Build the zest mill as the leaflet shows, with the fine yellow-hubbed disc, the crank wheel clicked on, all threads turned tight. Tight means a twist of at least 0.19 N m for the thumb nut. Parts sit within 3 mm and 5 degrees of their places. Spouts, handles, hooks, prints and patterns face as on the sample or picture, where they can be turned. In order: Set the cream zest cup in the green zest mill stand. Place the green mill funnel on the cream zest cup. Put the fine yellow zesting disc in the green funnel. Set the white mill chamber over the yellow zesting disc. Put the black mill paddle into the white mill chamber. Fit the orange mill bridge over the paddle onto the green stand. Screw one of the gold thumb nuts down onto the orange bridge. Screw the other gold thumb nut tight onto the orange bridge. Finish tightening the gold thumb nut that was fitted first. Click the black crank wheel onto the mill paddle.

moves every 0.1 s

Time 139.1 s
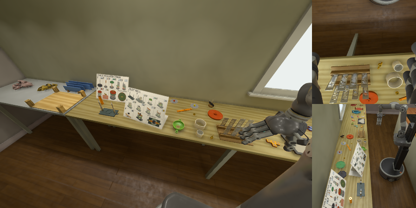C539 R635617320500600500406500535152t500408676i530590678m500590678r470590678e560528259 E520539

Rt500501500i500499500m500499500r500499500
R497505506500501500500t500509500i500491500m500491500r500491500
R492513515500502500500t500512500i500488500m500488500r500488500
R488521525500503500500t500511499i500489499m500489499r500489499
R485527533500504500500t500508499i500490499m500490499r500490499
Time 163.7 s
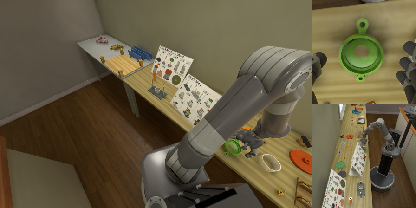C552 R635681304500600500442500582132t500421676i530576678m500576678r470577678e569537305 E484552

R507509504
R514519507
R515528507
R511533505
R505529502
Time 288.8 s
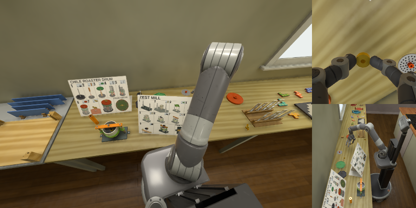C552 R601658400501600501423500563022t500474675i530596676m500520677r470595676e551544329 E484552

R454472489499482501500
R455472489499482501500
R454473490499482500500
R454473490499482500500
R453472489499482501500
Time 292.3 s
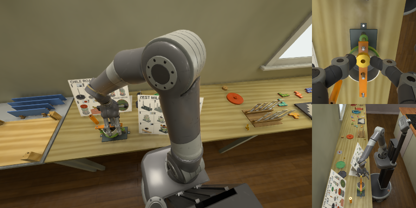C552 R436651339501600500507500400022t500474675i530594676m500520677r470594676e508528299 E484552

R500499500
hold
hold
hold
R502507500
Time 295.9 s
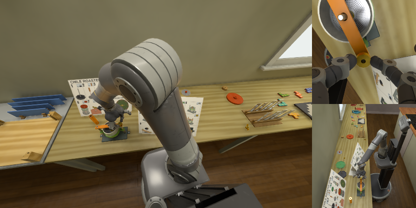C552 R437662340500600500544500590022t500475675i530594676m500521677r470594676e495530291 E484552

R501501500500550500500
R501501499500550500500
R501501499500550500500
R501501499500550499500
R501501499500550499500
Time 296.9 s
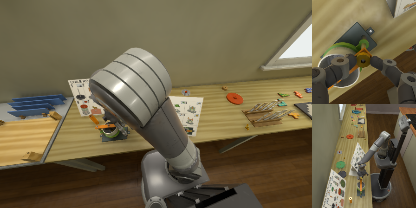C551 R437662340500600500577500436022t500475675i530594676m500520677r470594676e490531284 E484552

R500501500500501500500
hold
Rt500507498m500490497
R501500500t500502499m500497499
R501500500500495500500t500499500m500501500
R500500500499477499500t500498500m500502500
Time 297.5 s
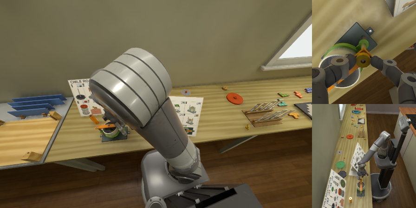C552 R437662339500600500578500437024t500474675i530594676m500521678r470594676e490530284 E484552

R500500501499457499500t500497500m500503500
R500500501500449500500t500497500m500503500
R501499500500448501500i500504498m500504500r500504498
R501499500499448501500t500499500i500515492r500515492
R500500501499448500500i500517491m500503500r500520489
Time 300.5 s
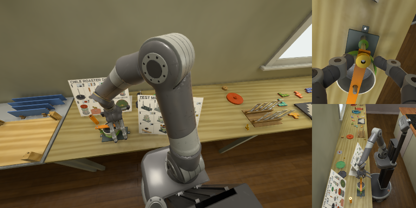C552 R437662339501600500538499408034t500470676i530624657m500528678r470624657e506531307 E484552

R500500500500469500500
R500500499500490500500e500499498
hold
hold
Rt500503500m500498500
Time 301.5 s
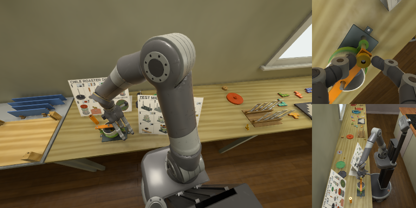C552 R437662340501600500562500422024t500475676i530624657m500523678r470624657e506531307 E484552

Rm500496500
Rt500502500m500499500
Rt500508498i500497503m500491497r500496503
Rt500513496i500494505m500484494r500493506
R500500500500502500500t500514495i500492506m500481492r500492506
R500500499500520500500t500514495i500492506m500480492r500492506
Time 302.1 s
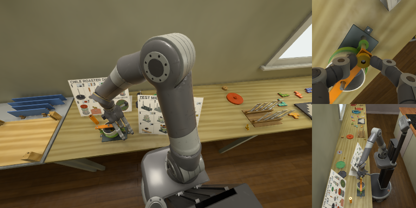C552 R437662340501600500561499421020t500476675i530619661m500520677r470618662e506531307 E484552

R500499499500540500500i500492506r500492506
R500499500500549500500i500492505r500492505
R500499500501550500500i500492505r500492505
R500499500501550500500i500492505r500492505
R500499500500551500500i500493504r500492504
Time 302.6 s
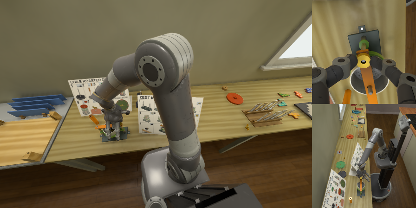C552 R436662339501600500477500403020t500476675i530607669m500519677r470606670e504530303 E484552

R500499500500551500500i500493504r500492504
R500499501501550500500i500493504r500493504
R500499501501550500500
R500499501500551500500i500494503r500495503
R500499501500551500500
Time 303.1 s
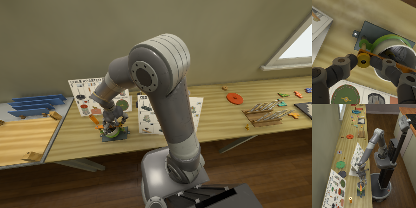C552 R436662340501600500406500466020t500477675i530597675m500520677r470597675e501530300 E484552

R500499501501550500500
R501499501501550500500
R501499501500550500500
R501499501500550500500
R501499501500550500500
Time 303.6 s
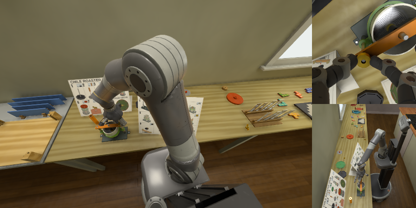C552 R436662340500600500419500559020t500477675i530595676m500520677r470595676e499530297 E484552

R501499501500551500500
R502499501500551500500
R502499501500550500500
R502499500500550499500
R502499500500551499500e493500490
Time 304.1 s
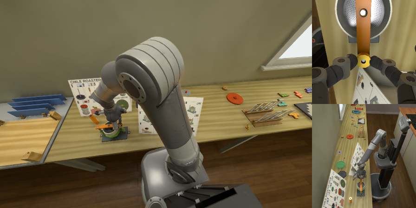C552 R436662340500600500505500600020t500477675i530595676m500520677r470595676e496530294 E484552

R502499500501551500500
R502499500501550500500
R502499500500550500500
R502499499500551500500
R502499499500550500500
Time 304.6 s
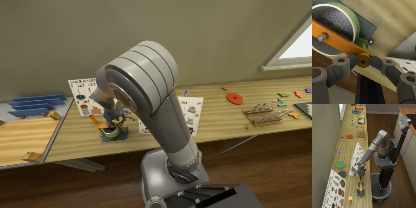C552 R437662340500600500586500551019t500476676i530595676m500519677r470595676e493530289 E484552

R501499499500550500500
R501499499500551499500
R501499499500551499500
R501499499500550500500
R501499499501550500500
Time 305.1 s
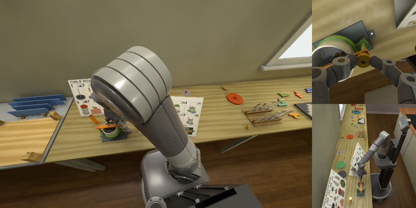C552 R437662340500600500590499456019t500476676i530595676m500519677r470595676e490531285 E484552

R500499499501540500500
R500499499500520500500
hold
hold
hold
hold
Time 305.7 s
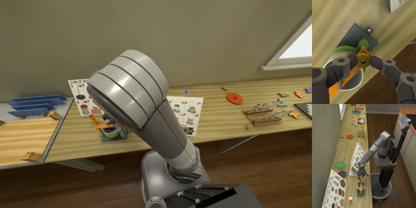C552 R437662339500600500568500426019t500476676i530595676m500519677r470595676e489531283 E484552

R500498500t500507497m500489496
R500497499500496500500t500501500m500499500
R501497499500478500500t500499500m500501500
R501498500500459500500t500498500m500502500
R501499500500451500500t500497499m500503499
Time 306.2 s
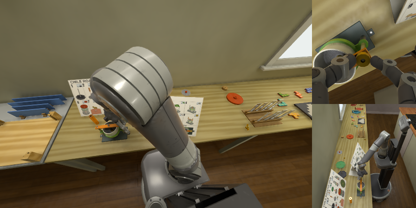C552 R437662339501600500592499462025t500474676i530595676m500522678r470595676e490530285 E484552

R500499500500450500500t500496500i500507497m500506500r500507497
R500500500500449500500t500495500i500516491r500517491
R500500501500449500500t500497500i500517490r500519489
R500500501499450500500t500499500i500516490m500502500r500516489
R500500501499450500500i500512491r500513490
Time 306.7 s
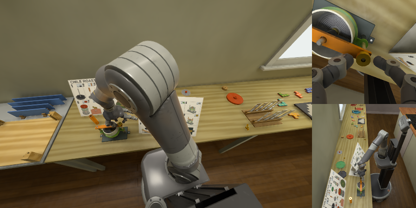C552 R437662340501600500583499556034t500469676i530615665m500527678r470615664e494530289 E484552

R500500500500450500500i500510492r500510492
R500499500500450500500i500508494r500507494
R500499500499450500500
R500500501499450500500
R500500500500450500500r500501499
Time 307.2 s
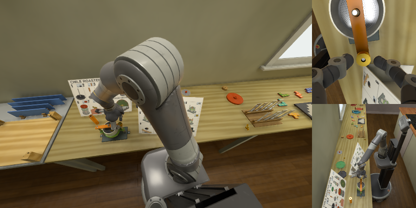C552 R436661340500600500499500600035t500469676i530625657m500528678r470624657e496530293 E484552

R500500500500449500500
R500500500499450500500
R500500500499450500500
R500500500500450500500
R500500499500450500500
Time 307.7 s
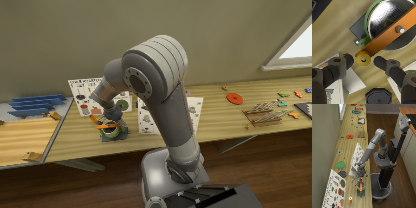C552 R436661340500600500416500554035t500469676i530624658m500528678r470624657e499530296 E484552

R500500499500450500500
R500500500500450500500
R500500500500450500500
R501500500500450500500e502501503
R501500500499450500500
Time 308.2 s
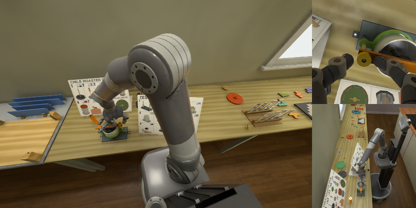C552 R436661339500600500408500460035t500469676i530624658m500528678r470624657e501530299 E484552

R500499499500449500500
R500500500500450500500
R501500500500450499500
R500500500500450500500
R500500500500450500500
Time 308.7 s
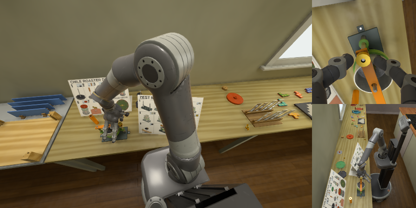C552 R436661339500600500483500402035t500469676i530624658m500528678r470624657e504530302 E484552

R501500500500450500500
R501500500500450500500
R501500501500450500500
R500500500500462500500
R500500500500482500500
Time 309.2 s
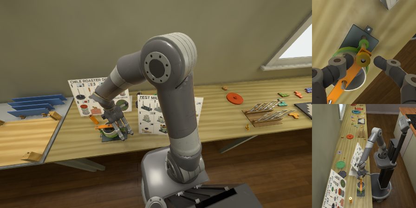C552 R436661339500600500562500421035t500469676i530624658m500528678r470624657e506531306 E484552

hold
hold
Rt500504500m500496500
Rt500505500
Rt500505500m500496500
Rt500505500m500496500
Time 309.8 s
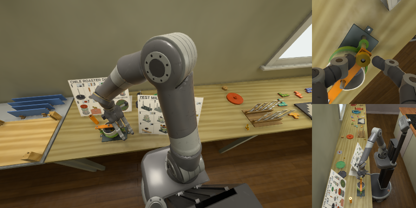C552 R437661339500600500562500422027t500473676i530624658m500524678r470624657e507531306 E484552

Rt500499500m500496500
Rt500499500m500496500
Rt500503499m500498499
Rt500509498i500498502m500491497r500496503
Rt500514496i500494505m500484494r500493506
Rt500515495i500490508m500481493r500492506
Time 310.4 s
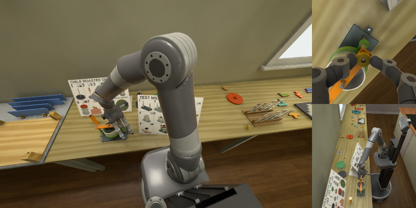C552 R437661339500600500562500422021t500476676i530620661m500520678r470620661e507531306 E484552

R500500500500503500500m500481492r500492506
R500500500500521500500t500514495i500492506r500492506
R500500499500541500500i500492505r500492505
R500500499500549500500i500492505m500481493r500492505
R500500500500550500500i500492505r500492505
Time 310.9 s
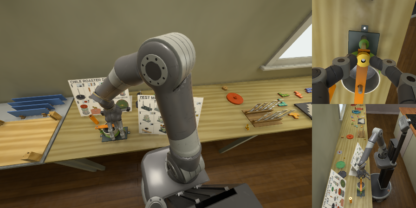C552 R436661339500600500505500400020t500476676i530607670m500520677r470608669e505530304 E484552

R500500500500550500500i500492505r500493504
R500500500500550500500i500493504r500493504
R500500500500550500500r500493504
R500500500500549500500
R500500500500549500500i500497501r500494503
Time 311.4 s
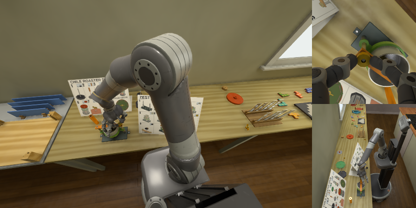C552 R436661339500600500420500440020t500476676i530600674m500520677r470598675e502530301 E484552

R500500501500550500500
R500500501500550500500
R500500501500550500500i500497501
R501500500500550500500
R501500500501549500500e495499490
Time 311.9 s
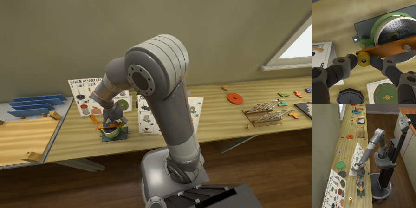C552 R436661340500600500405501533020t500477675i530595676m500520678r470595676e500530298 E484552

R501500501501550500500
R501500501500550500500
R501500501500549500500
R501500500500549500500
R501500500500550500500
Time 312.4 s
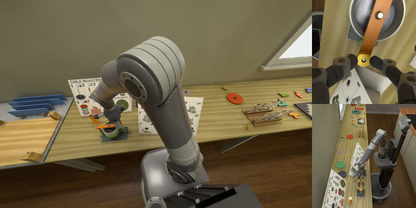C552 R436661340500600500474500596020t500477675i530595676m500520678r470595676e497530294 E484552

R501500500501550500500
R501500500501550500500
R502500500500550500500
R502501500500550500500
R501500500500549500500
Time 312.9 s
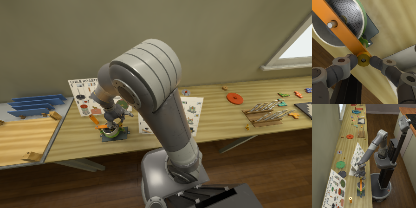C552 R437662340500600500565500576020t500477676i530595676m500520678r470595676e495530291 E484552

R501500499500550500500
R501501499501550500500
R501500499501549500500
R501500499500549500500
R501501499500550500500
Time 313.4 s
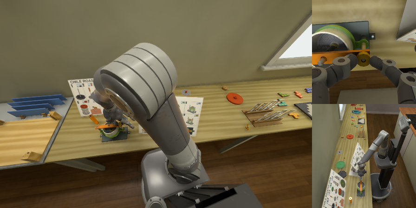C552 R437662340500600500599500489020t500477676i530595676m500520678r470595676e493530287 E484552

R501500499500550500500e492501490
R501500499500550500500
R500501499500547500500
R501501499500528500500
hold
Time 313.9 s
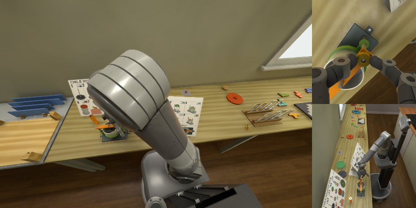C552 R437662339500600500566500425020t500476676i530595676m500520678r470595676e489531283 E484552

R501500500500501499500
hold
hold
R501501499t500510497m500485495
R501502499499496501500t500503499m500495498
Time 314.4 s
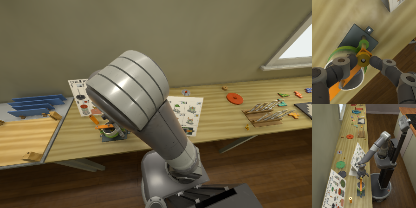C552 R437662339500600500566500425020t500476676i530595676m500520678r470595676e489531283 E484552

R501502499499480501500t500499500m500501500
R501501500500463500500t500498500m500502500
R501501500500455500500t500497500m500503500
R500501500500454500500t500496500m500505500
R500500500500455500500t500496500i500514492m500506500r500514493
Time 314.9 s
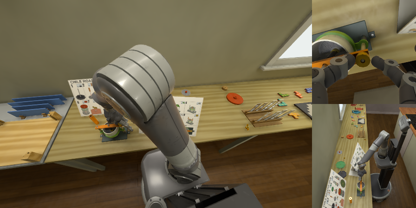C552 R437662340500600500599500488029t500472676i530595676m500524678r470595676e491530286 E484552

R500500500500455500500t500496500i500520489r500517491
R500500500500455500500t500498500i500520488r500517490
R500500500500455500500i500516489r500516489
R500500500500455500500i500511492r500513490
R500500501500459500500i500507494r500509492
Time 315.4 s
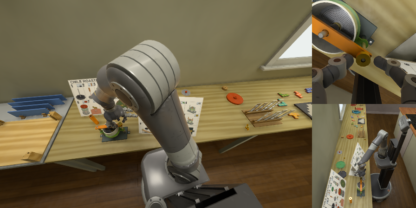C552 R437662340500600500573500569035t500469676i530623659m500528678r470621660e494530290 E484552

R500500500499475500500t500501500i500503497r500505496
Ri500502498
R500499500500499500500i500505496r500501499
hold
R500500500t500504500i500503497m500497500
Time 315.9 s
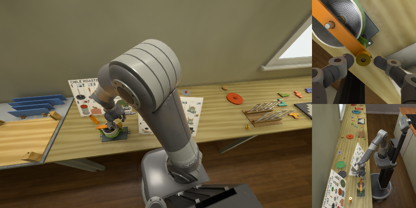C552 R437662340500600500562500579034t500470676i530625657m500528678r470621660e495530291 E484552

Rt500505500m500496500
Rt500505500
Rt500505500m500496500
Rt500505500m500496500
Rt500499500m500496501
Rt500501499m500501500
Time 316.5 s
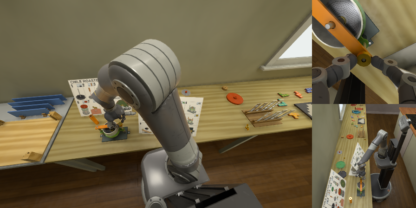C552 R437662340500600500562500579024t500475676i530625657m500522678r470620661e495530291 E484552

Rt500506498i500497502m500493498r500504497
Rt500512496i500493506m500486494r500499500
Rt500515495i500493506m500480492r500495504
R500500500500503500500i500492506r500492506
R500499500500517500500t500514495i500492506r500492506
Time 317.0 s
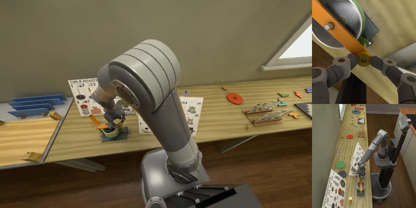C552 R437662340500600500566500575020t500477676i530616664m500521677r470615665e494530291 E484552

R501499500500529500500i500492506r500492506
R500499501500521500500i500492505r500492505
R500499501500508500500i500492505r500492505
Rt500512496i500492505m500483494r500494504
Rt500514495i500492505m500481493r500494503
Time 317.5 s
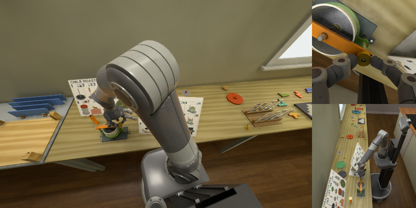C552 R437662339500600499583500556020t500477676i530604672m500521677r470604672e494530290 E484552

R500499501500503500500i500492504r500496502
R501499501500522500500
R501499500500539500500i500496502r500497501
R501499501501530500500i500497501
Rr500497501
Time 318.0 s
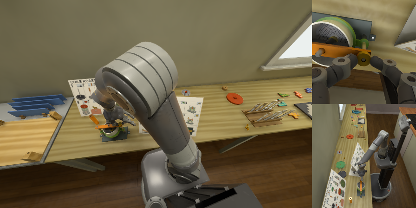C551 R437662339500600500598500520021t500477676i530595676m500521678r470598675e493530288 E484552

R501499501500502500500r500496501
hold
Rt500511496m500485494r500499501
Rt500504499m500494498r500502500
Rt500499500m500501500r500502499
Rt500498500m500502500
Rt500497500m500503500
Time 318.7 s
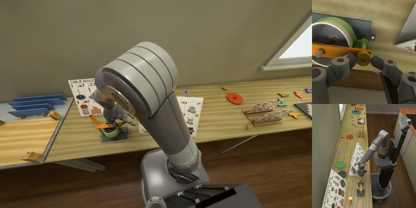C552 R437662339500600500598500519025t500474676i530595676m500522678r470596675e493530288 E484552

Rt500497500m500504500
Rt500496499i500513493m500504500r500512494
Ri500520489m500503500r500516491
Rt500498500i500520488m500502500r500516490
Ri500517488r500515490
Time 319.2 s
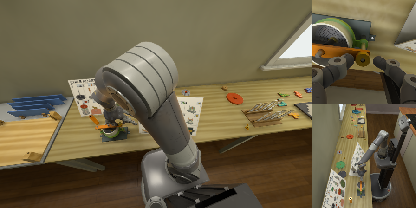C552 R437662340500600500598500519034t500470676i530612667m500527678r470611667e493530288 E484552

Ri500511491m500501500r500511492
Ri500507494r500508493
Ri500504497r500504497
Rr500503497
R500500500r500505496
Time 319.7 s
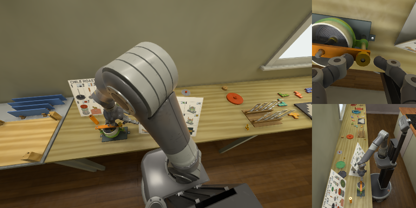C552 R437662340500600500598500519035t500469676i530625657m500528678r470622659e493530288 E484552

R500499500
R500488500
R500474500
R500469500
R500472500500500499500
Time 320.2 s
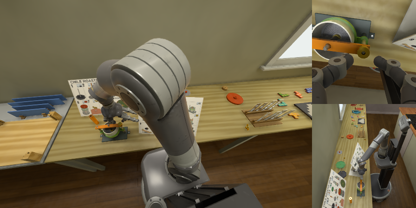C552 R436653340499600500598501519035t500469676i530625657m500528678r470625657e498528286 E484552

R500484500
R500495501
hold
hold
R505488506500497500500t500498500m500503500
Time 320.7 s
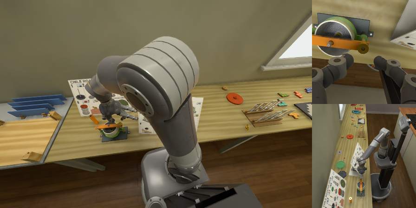C552 R437649340500600500598500519035t500469676i530625657m500528678r470625657e500527285 E484552

R511473513500494500500
R517462518500491500500t500498500
R519458521500489500500
R521458525500488500500
R524461528500488500500
